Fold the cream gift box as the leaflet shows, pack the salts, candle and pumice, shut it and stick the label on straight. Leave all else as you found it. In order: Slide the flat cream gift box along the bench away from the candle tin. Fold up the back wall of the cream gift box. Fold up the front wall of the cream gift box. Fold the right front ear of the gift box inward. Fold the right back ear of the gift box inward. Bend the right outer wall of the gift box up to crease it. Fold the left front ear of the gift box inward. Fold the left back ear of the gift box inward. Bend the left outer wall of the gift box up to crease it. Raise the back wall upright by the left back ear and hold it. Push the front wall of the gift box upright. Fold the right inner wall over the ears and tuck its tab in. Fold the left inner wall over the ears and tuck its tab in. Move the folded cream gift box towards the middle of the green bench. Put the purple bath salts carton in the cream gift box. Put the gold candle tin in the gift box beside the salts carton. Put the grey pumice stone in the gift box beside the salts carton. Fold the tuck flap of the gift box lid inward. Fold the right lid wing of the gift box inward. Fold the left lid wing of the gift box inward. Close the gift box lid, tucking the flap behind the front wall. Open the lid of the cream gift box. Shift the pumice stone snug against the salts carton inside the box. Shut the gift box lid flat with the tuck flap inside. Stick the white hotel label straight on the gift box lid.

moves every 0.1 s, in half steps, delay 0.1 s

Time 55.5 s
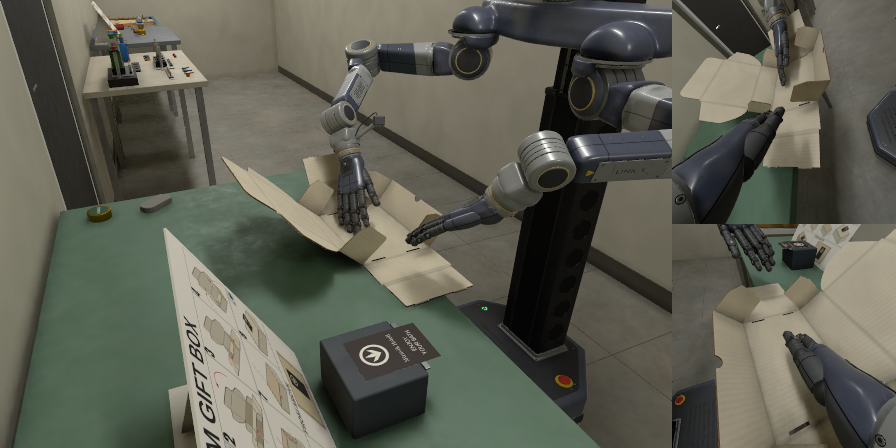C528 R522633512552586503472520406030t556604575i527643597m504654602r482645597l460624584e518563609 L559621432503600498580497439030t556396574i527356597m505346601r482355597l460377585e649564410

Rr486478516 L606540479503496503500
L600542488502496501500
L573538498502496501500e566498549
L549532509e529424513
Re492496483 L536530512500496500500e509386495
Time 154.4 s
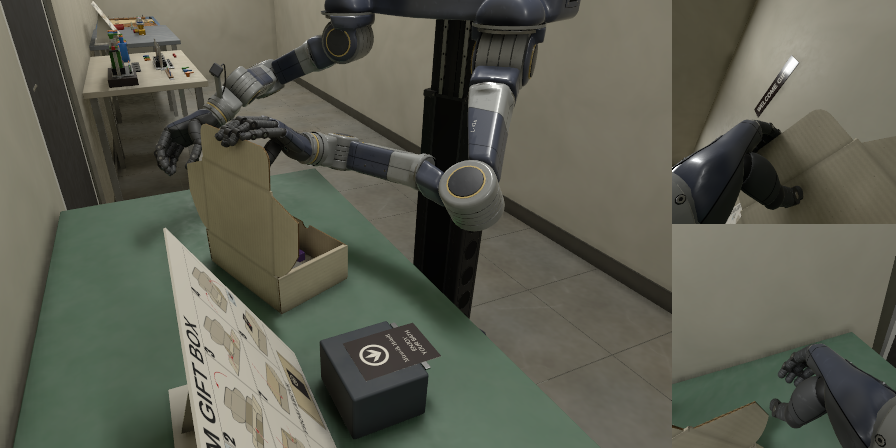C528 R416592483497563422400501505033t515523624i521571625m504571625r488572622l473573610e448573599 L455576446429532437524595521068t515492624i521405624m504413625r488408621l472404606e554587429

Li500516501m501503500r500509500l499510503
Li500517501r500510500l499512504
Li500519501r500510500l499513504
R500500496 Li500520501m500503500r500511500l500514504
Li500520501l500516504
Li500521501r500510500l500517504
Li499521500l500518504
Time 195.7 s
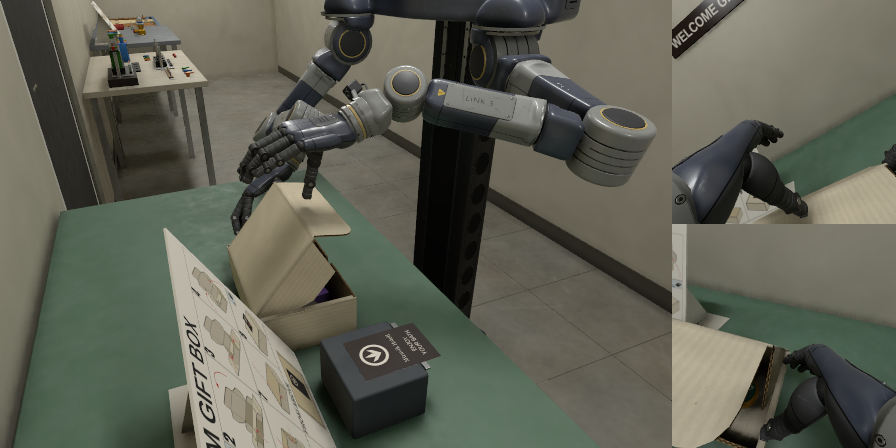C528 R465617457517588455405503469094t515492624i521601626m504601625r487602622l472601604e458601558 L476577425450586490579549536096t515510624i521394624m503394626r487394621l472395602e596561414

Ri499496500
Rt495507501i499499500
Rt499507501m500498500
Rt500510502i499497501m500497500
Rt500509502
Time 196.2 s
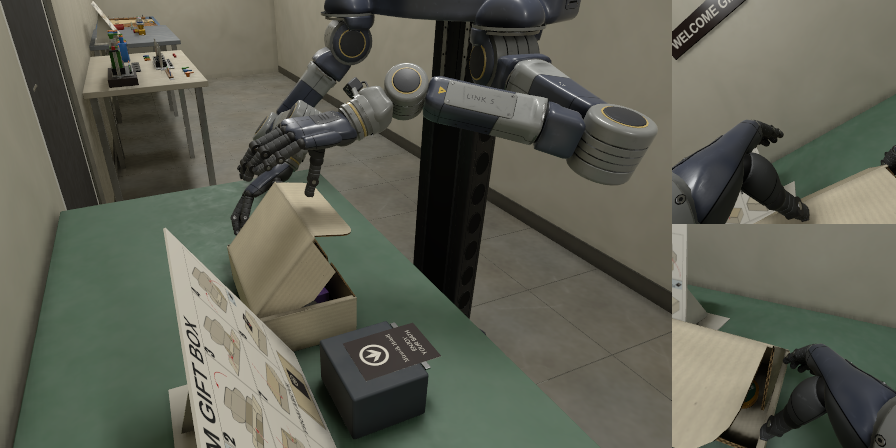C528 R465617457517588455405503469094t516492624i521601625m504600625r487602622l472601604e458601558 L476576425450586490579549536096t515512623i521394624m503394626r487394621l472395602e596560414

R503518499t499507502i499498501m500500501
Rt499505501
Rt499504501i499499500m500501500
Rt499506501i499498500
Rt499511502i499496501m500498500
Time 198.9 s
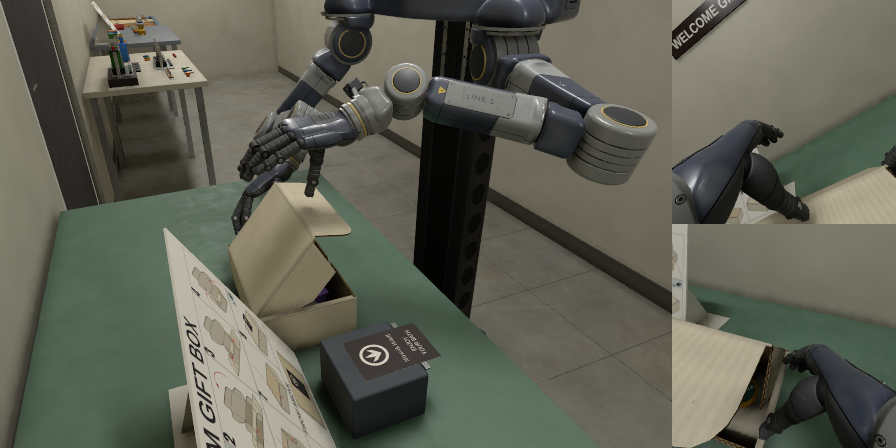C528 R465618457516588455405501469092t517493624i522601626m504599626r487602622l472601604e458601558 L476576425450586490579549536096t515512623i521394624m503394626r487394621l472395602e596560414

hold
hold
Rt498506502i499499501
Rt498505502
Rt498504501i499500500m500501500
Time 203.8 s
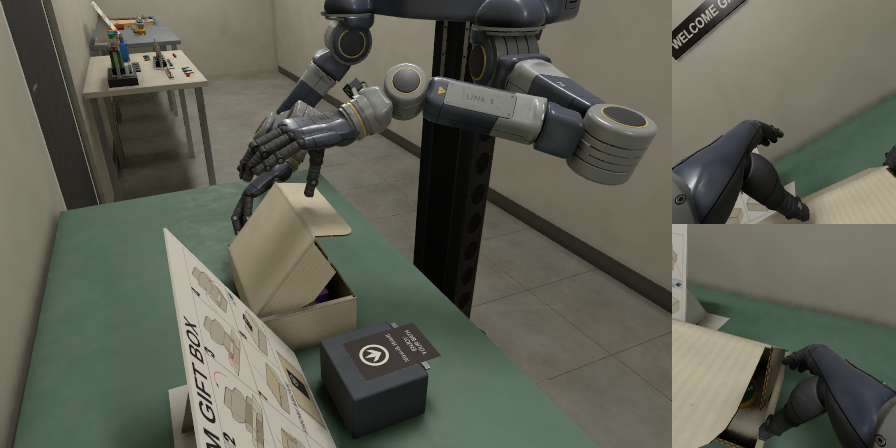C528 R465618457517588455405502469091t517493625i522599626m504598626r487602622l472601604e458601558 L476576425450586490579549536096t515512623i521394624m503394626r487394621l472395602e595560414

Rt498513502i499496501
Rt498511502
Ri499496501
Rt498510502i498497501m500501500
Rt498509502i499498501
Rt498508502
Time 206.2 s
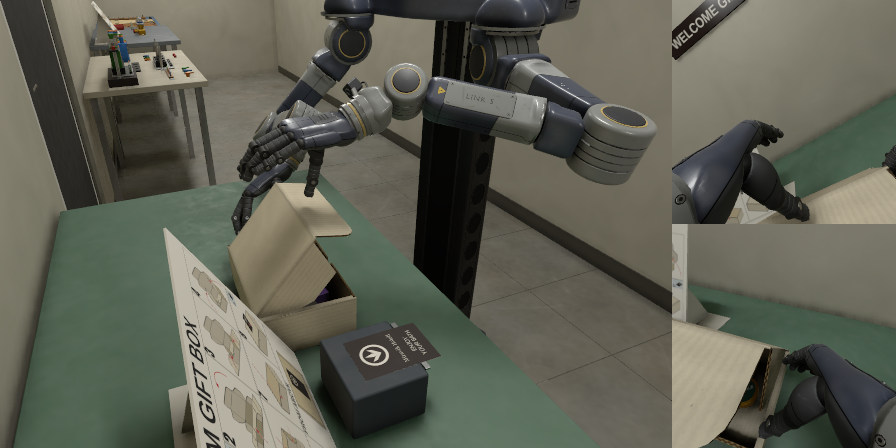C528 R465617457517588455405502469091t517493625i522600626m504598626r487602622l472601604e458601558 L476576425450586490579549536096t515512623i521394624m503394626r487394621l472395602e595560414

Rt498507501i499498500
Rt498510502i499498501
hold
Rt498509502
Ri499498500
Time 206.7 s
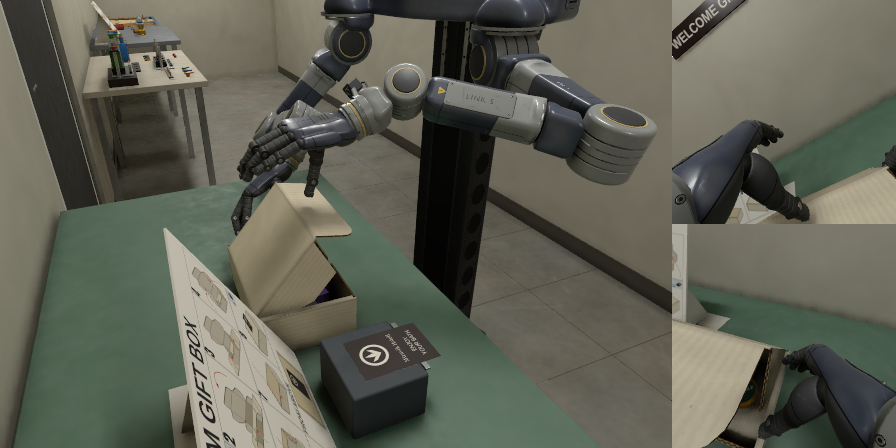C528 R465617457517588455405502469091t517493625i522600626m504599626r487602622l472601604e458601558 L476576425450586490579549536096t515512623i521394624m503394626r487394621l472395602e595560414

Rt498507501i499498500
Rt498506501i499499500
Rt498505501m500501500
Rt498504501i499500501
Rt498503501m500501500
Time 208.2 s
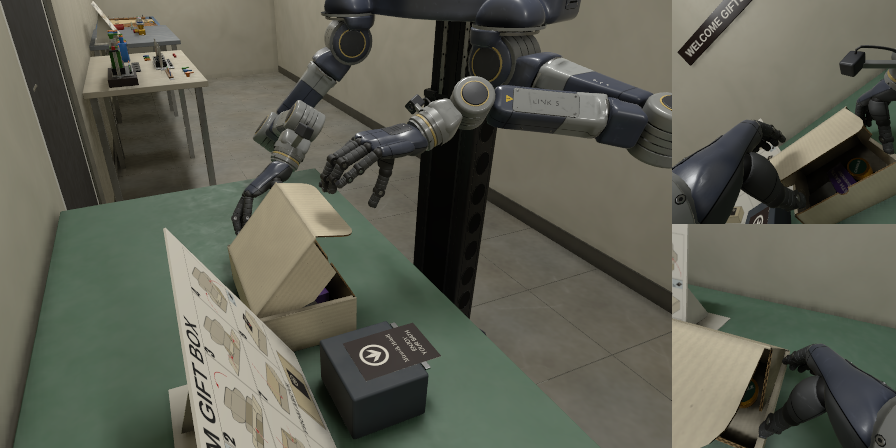C528 R465617457517588455405502469091t517493625i522599626m504598626r487602622l472601604e458601558 L507586430454587482581549531081t516501625i521405626m504404625r488405621l473403606e626561430

Rt498509502i499498501 L541580501501500498500m500505500r500505500l500501501
L521592496i500503500l500503501
Rt498511502i499497501m500499500 L502596495t499496500m500505500l500503501
L486592492t500488501i500505500m500503500
Rt498509502 L473570488t500497500i500501500
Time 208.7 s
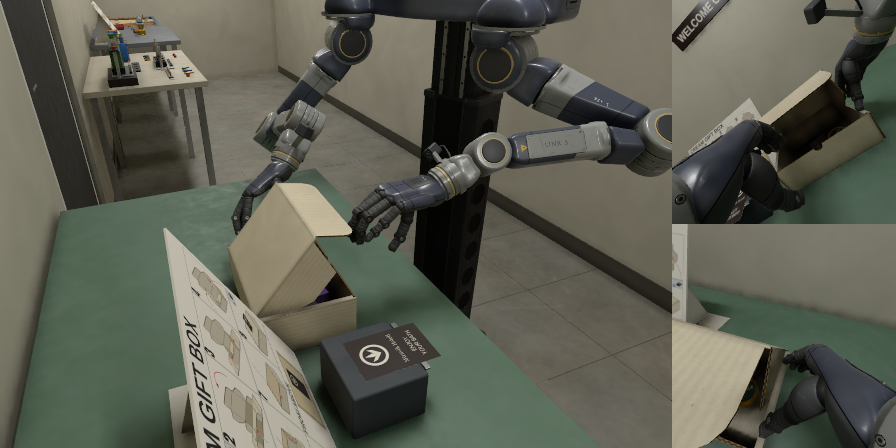C528 R465617458517588455405502469090t517494625i522600626m504598626r487602622l472601604e458601558 L513612429455588483582548531067t515494625i521412626m504411626r488411621l473412609e636577450

Rt498510502 L463544485t500490500i500504500m500503500
L456530485502500496500t500504500i500499500m500501500
L455526482502500495500t500504500
L458526481504500486500m500499500
L462528481507500479500
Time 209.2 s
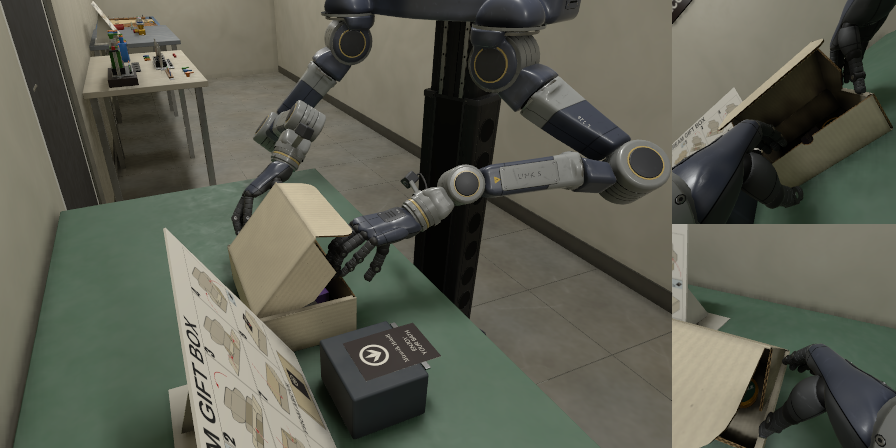C528 R465618457517588455405502469090t517494625i522599626m504598626r487602622l472601604e458601558 L503621425458589484584545532065t515493625i521413626m504413626r488411621l473412609e626585445

L468528483510500474500
L475530487510498472500e436464428
L479530488510500472500e435458434
L483528490510500472500
L490520493506500481500
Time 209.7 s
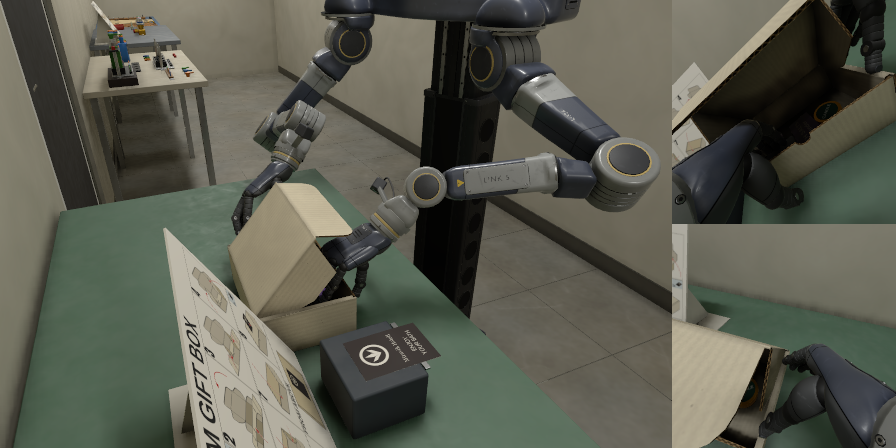C528 R465618457517588455405502469090t517494625i522599626m504598626r487602622l472601604e458601558 L497629421483598494592518535067t515494625i521412626m504412626r488411621l473412609e609578426

L496514498
L501510498499500497500
L500508500
L498508505501500498500
L498508510
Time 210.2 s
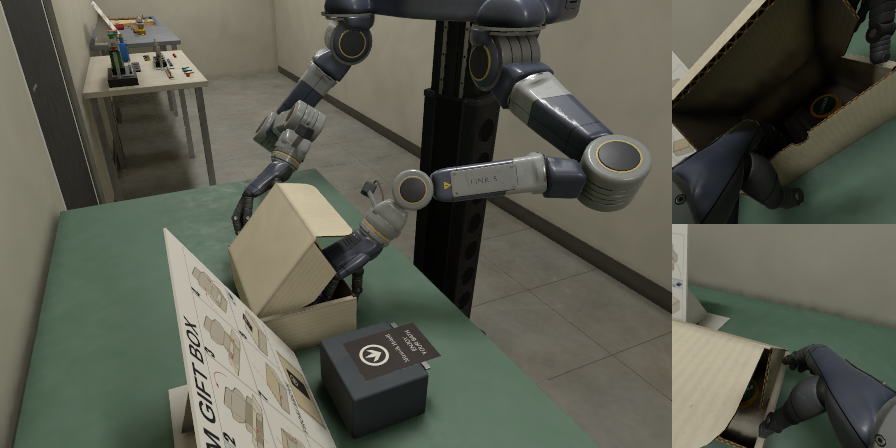C528 R465618457517588455405502469090t517494625i522599626m504598626r487602622l472601604e458601558 L495632421489599495593512535067t515494625i521412626m504412625r488411621l473412609e603575422

L495508515
L494508517
L494508517
L497508516
L499508513i501500499m501500501
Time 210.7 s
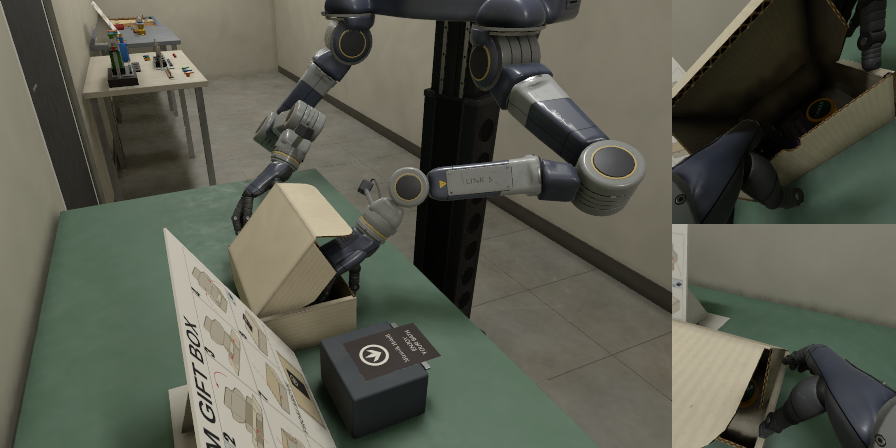C528 R465618457517588455405502469090t517494625i522599626m504598626r487602622l472601604e458601558 L494632424488599495593513535067t515494625i521412626m503412625r488411621l473412609e602577422

hold
hold
Lm501501501
L500506504
L496498509
L492490514i500499501
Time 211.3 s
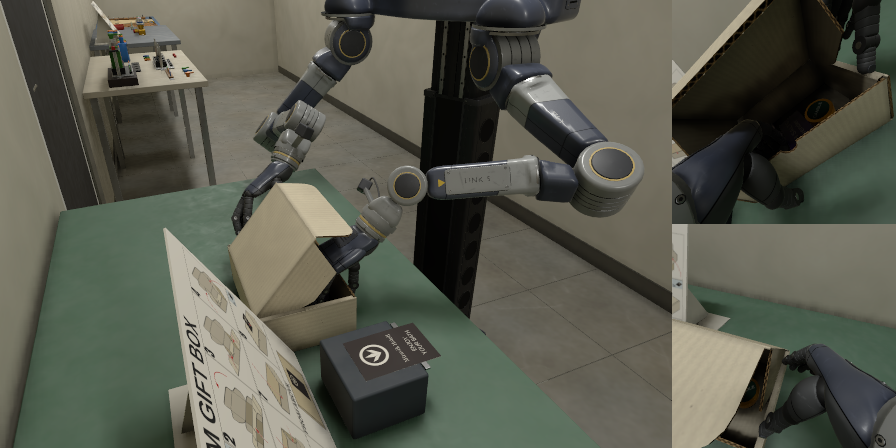C528 R465618457517588455405502469090t517494625i522599626m504598626r487602622l472601604e458601558 L494632425489599495593512535068t515494625i521412625m504411625r488411621l473412609e602578422

L486488522m501501501
L481494527m500501500
L481502527i500501500m500500499
L486508522m499500499
L492510514
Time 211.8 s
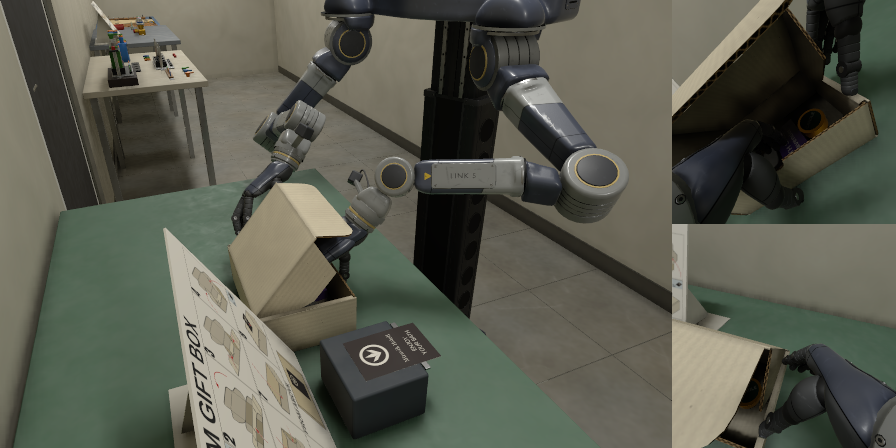C528 R465618457517588455405502469090t518494625i522599626m504598626r487602622l472601604e458601558 L490631431489599496593511535067t515494625i521412626m505412625r488411621l473411609e597580422

L498510505
L499508506
L497508512m501499501
L495508515e490502498
L495508515
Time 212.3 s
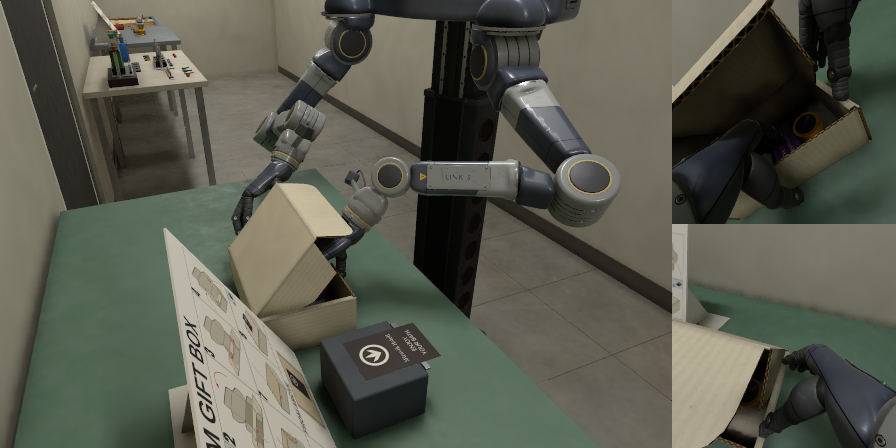C528 R465618457517588455405502469090t518494625i522599626m504598626r487602622l472601604e458601558 L488632434488599495593513535067t515495625i521412625m503412625r488411621l473411609e594583423

L497508516
L497506516
L498500510
L504494502m502500502
L522490481502508496500
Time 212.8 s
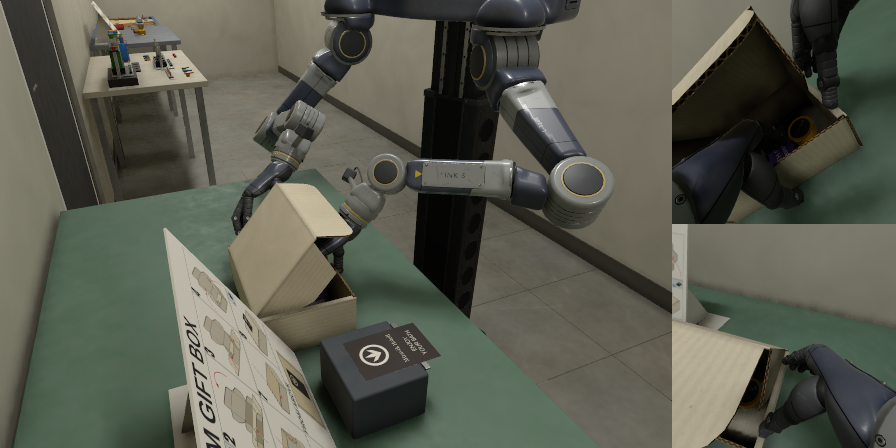C528 R465618457517588455405502469090t518494625i522599626m504598626r487602622l472601604e458601558 L488631436489599496593512535068t515495625i521412625m504411626r488411621l473411609e593583423

L540488461502512495500m500501500
L549492454503512493500m499501499
L552498453502512495500e548434486
L552502453502512495500
L547502458502510495500
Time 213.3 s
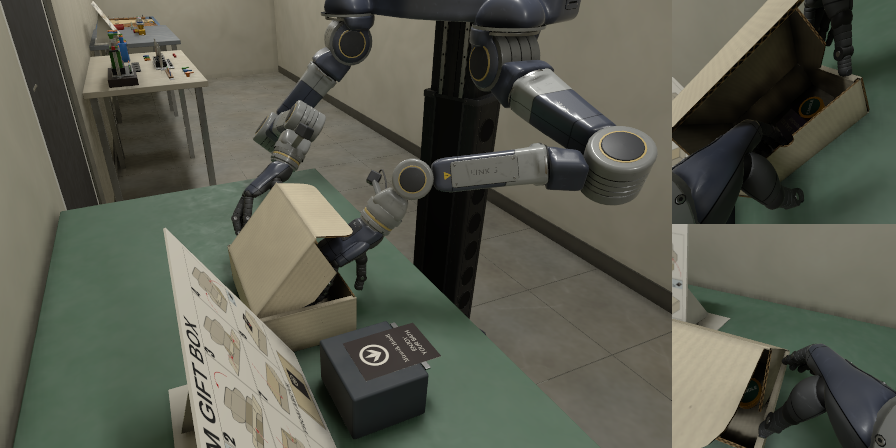C528 R465618457517588455405502469090t518494625i522599626m504598626r487602622l472601604e458601558 L499630426493600498596507525067t515495625i521412625m504412626r488411621l473411609e603571420

L527500473
L509500491
hold
hold
L499510502499502497500
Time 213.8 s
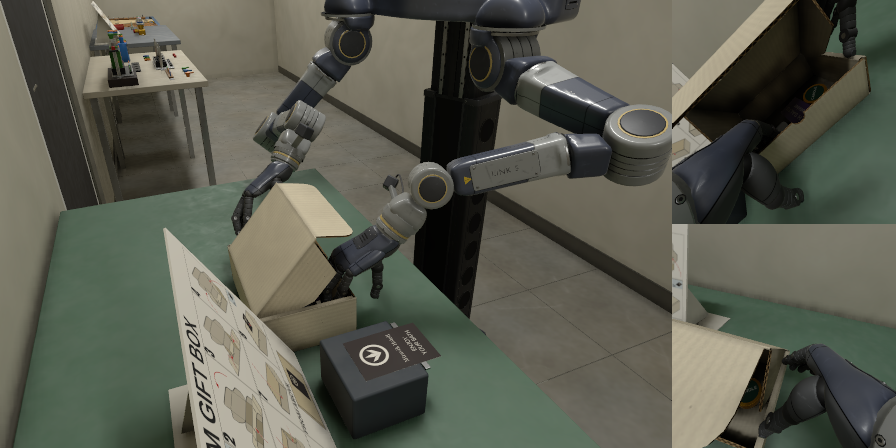C528 R465618457517588455405502469090t518494625i522599626m504598626r487602622l472601604e458601558 L504630421495600499597505522067t515495625i521412625m504412626r488411621l473411609e608563419

L499518502500502496500
L500520500502500496500
L498520499502502496500
L492514499501510498500
L484506497500518500500
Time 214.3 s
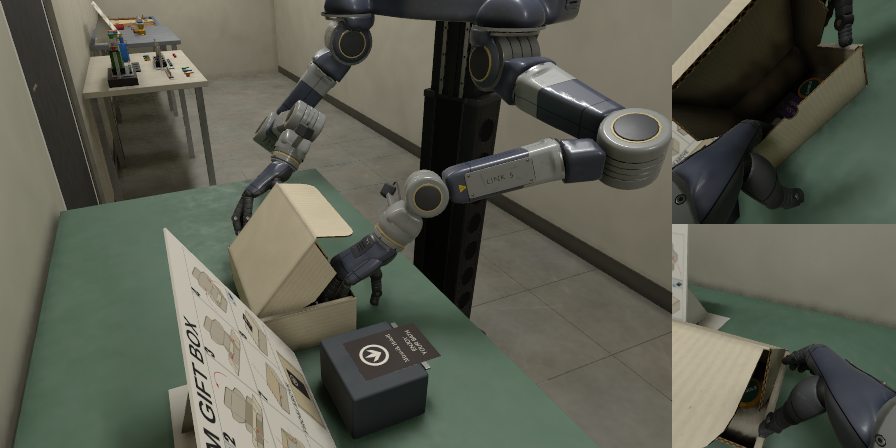C528 R465618457517588455405502469090t518494625i522599626m504598626r487602622l472601604e458601558 L504634421498600500598502520067t515495625i521412625m504412625r488411621l473411609e606564418

L481504498500520500500
L478504501500518500500r500500501e470478484
L479504504499514502500e473484488
L478504505499510502500e477496492
L480504506502508501500r500499500
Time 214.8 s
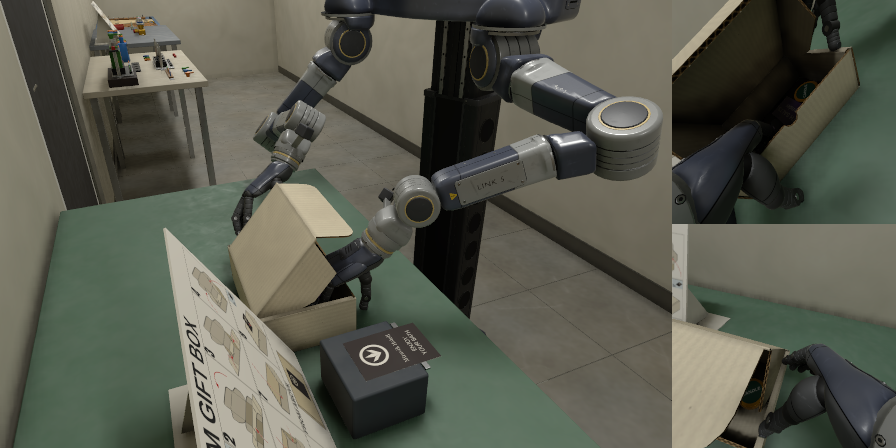C528 R465618457517588455405502469090t518494625i522599626m504598626r487602622l472601604e458601558 L499635421496600499600504505067t515495625i521412625m504412625r488412622l473411609e600559415

L482502507501506503500
L496496505500498504500m501498500r500499500
L511488505500490504500
L515480505499480508500m500499500
L511476505499474513500m500501500
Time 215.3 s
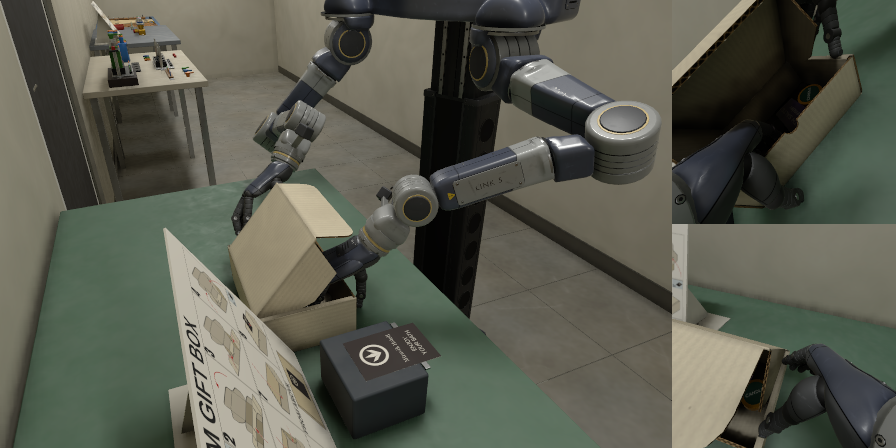C528 R465618457517588455405502469090t518494625i522599626m504598626r487602622l472601604e458601558 L497633422492600499599508508068t515495625i521412625m504411625r488411622l473411609e600560415

L504484502500482511500
L500494500
hold
hold
L504492502498492510500
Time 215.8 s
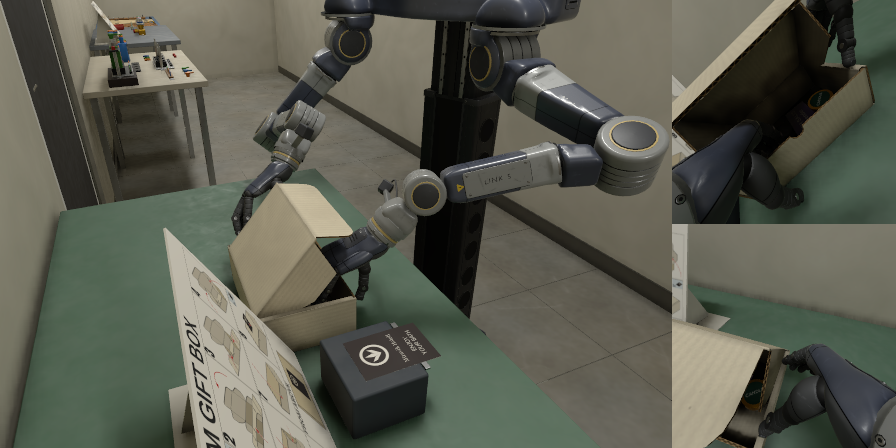C528 R465618457517588455405502469090t518494625i522599626m504598626r487602622l472601604e458601558 L498630422487599498597514518067t515495625i521412625m504412625r488411622l473411609e606567419

L505484502495484522500
L509476504492482527500
L513474506492484527500
L520470509492486527500e550554579
L527468512490490526500
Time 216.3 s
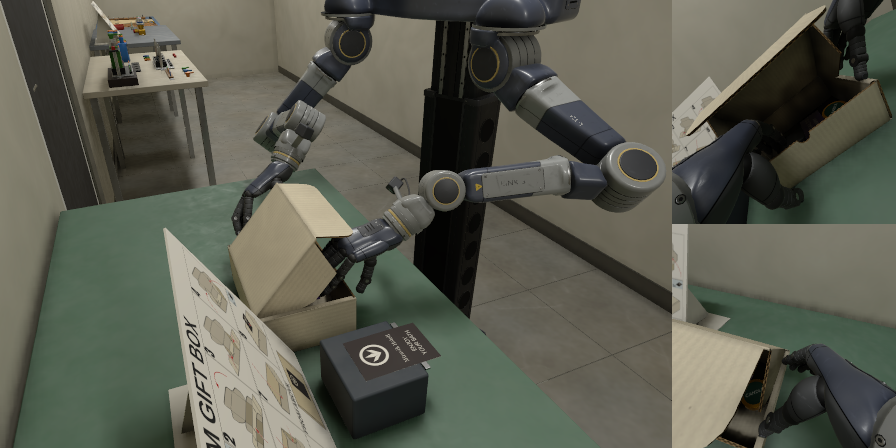C528 R465618457517588455405502469090t518494625i522599626m504598626r487602622l472601604e458601558 L500625423467594489589535529067t515495625i521412625m504412625r488411622l473411609e617582433

L537470516493496521500
L544472520497498512500
L552458521499500502500
L554438522503500493500
L538420517507500484500
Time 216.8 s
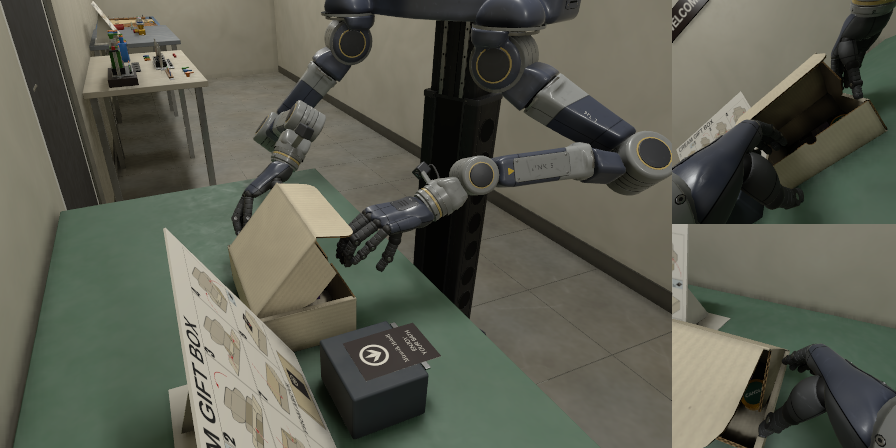C528 R465618457517588455405502469090t518494625i523599626m504598626r487602622l472601604e458601558 L511614428457589484583546531067t515495625i521412625m504412625r488411622l473411609e631583450

L518410514507500479500t500502500i500498500m500498500r500498500l500497499
L499406508509500475500
L483408503510500472500t500503500i500497500m500497500r500497499l500496499e439362396
L458418496511502470500e406362397
L435432488512502468500t500502500i500498500m500498500r500498500e381382414
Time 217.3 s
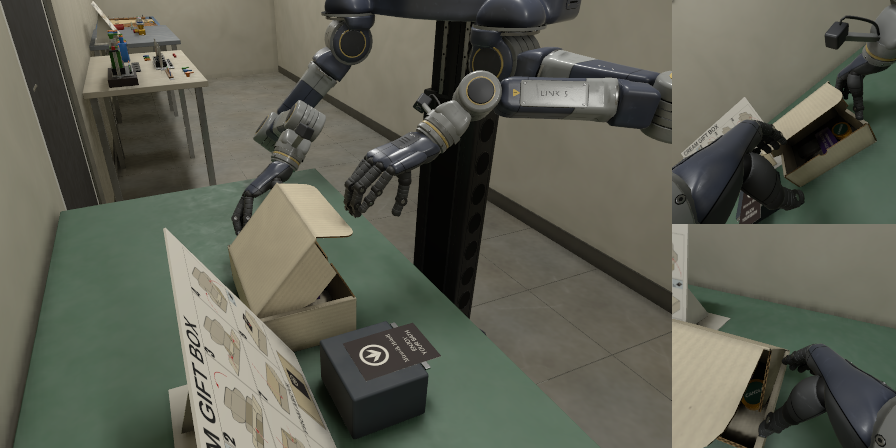C528 R465618457517588455405502469090t518494625i522599626m504598626r487602622l472601604e458601558 L513590430478597491591524534072t515497625i521409626m504410625r488409622l473408608e628552430

L418450483512500468500l499498499e365410431
L411468480511500470500e357454447
L417498480511500470500e364496461
L429526482512500468500
L436544480510500467500
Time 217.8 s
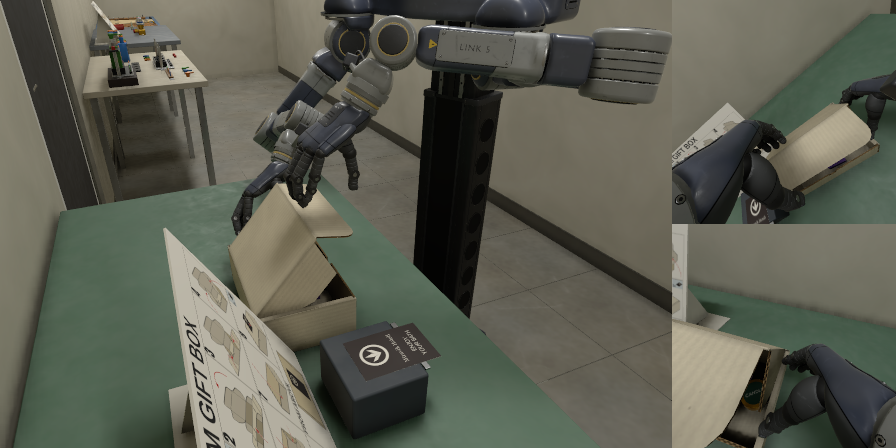C528 R465618457517588455405502469090t518494625i523599626m504598626r487602622l472601604e458601558 L491583425511599505593488534075t515498625i521408626m504408625r487407622l473410609e586534411

L444548479509500471500
L466532489506500483500
hold
hold
hold
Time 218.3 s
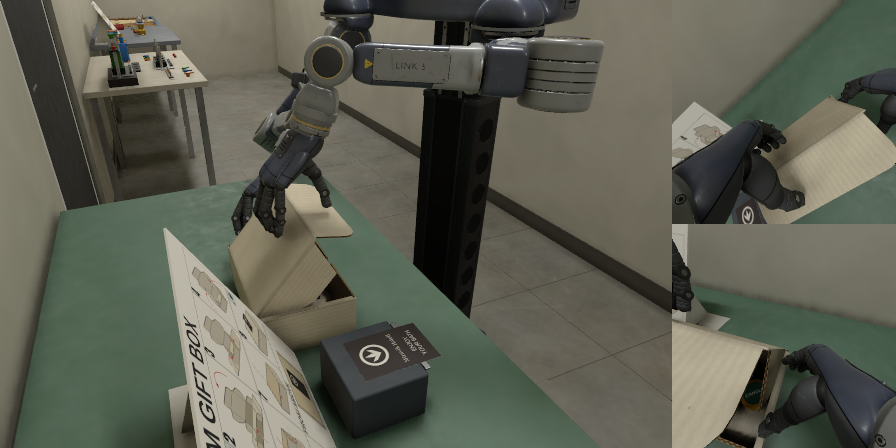C528 R465618457517588455405502469090t518494625i523599626m504598626r487602622l472601604e458601558 L484589422525596509590473533075t515498625i521408626m504408625r487407622l473410609e572535410

hold
hold
L496518498503500493500
L496536498506500487500
L498542499501500498500e494514499
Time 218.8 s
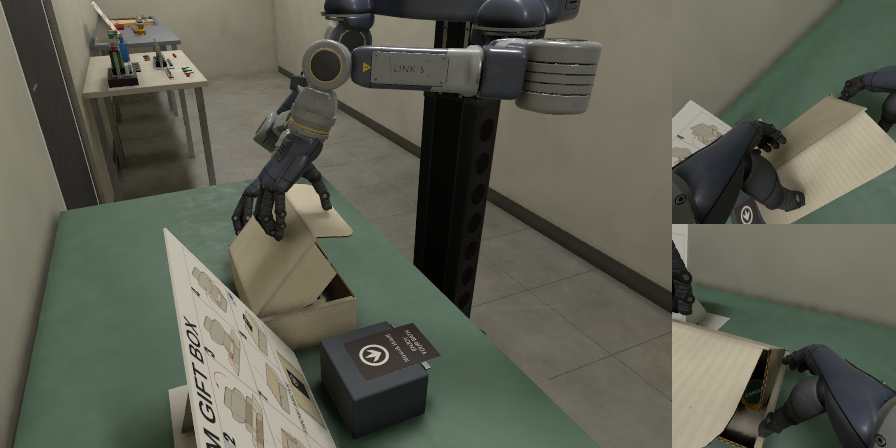C528 R465618457517588455405502469090t518494625i523599626m504598626r487602622l472601604e458601558 L483592422528595511589470533075t515498625i521408626m504408625r487407622l473410609e571536410

L503538499494498513500
L503536499491500525500
L501538498490500528500t500495500i500501500m500501500r500506500l499502500
L498540499490500526500t500490501i500503500m500502500
L494540499493500521500
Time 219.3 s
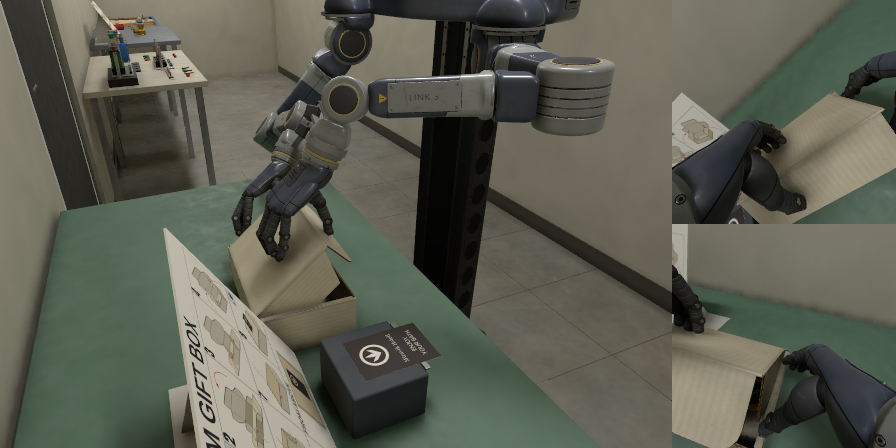C528 R465618457517588455405502469090t518494625i523599626m504598626r487602622l472601604e458601558 L483604422511599504593489535078t515502624i521409626m504409625r488412622l473414610e578544410

L488540497495500515500i500503500m500502500r500502500e508528501
L483538494496500509500i500501500
L489526495498500504500i500501500
L496516498t501493501i500500501
Lt501494501i500499500m500501501
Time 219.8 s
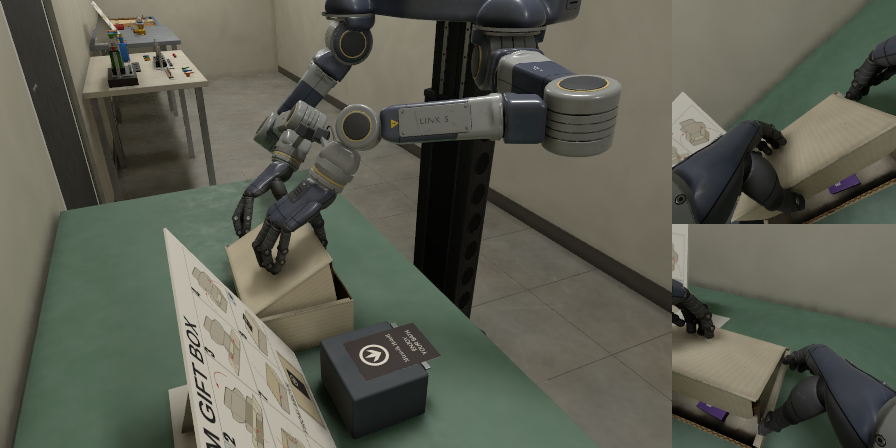C528 R466618457517588455405502469088t519496625i522599626m504598626r487602622l472601604e458601558 L480609421500600500594500535076t514501624i521411625m504409624r488413622l473415610e580549410

Lt501495501i500498500
Lt501491501i499500500
Lt501488501i500502500m500502501
Lt502484501i500504500m500503501
L500516500501500498500
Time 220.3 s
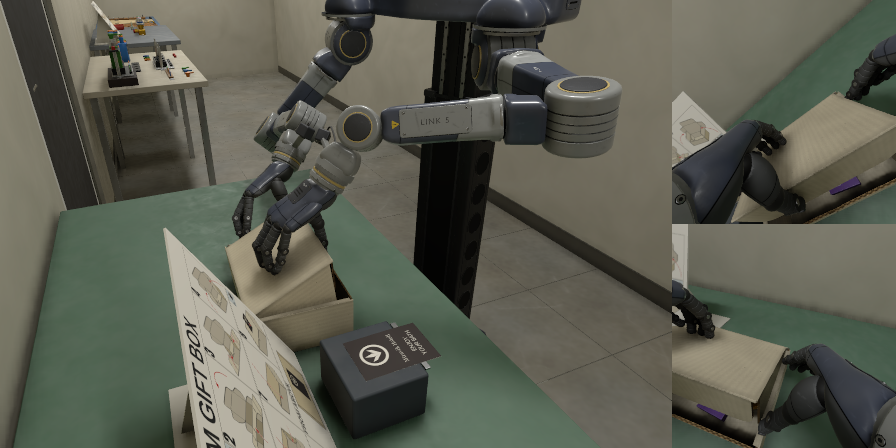C528 R466618457517588455405502469088t519496626i522599626m504598626r487602622l472601604e458601558 L480609421500600500594500535078t514503624i521411625m504409624r488414622l473415610e580549410

L504524502499500508500t501487501i500502501
L508528501496498514500t501491501i500501500m500502501
L507530503496498514500t501493501i500500501m500501501
L509526504t501494501i500499500m500501501r500499500l500498499
L513516506504500491500t501498501i500496500m500498501r500494500l500495499
